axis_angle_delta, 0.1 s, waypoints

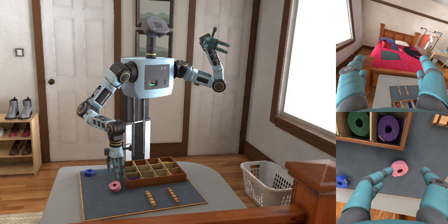R 299 -427 105, -3 -2 -100, 96 -26 -2, 56, tips 19 -5 130, 19 67 129, -19 92 115, -19 -28 131. L 407 157 711, 80 -59 -13, -56 -80 21, 112, tips 19 66 131, 19 -66 131, -19 -66 131, -19 66 131. Base. Camera 1416 -1171 739, -69 68 -24, 69 72 4

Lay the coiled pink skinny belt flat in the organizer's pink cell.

right position: -3.1 6.0 0.1; rotation: 0.07 0.33 0.94 10.9; gripper: 5.2; thumb: 0.0 0.0 0.0; index: 0.0 -0.4 0.1; middle: 0.0 0.0 0.1; ring: 0.0 0.0 0.0
left position: 0.0 0.0 0.0; rotation: -0.08 -0.99 0.09 0.1
base: 0.0 0.0 0.0
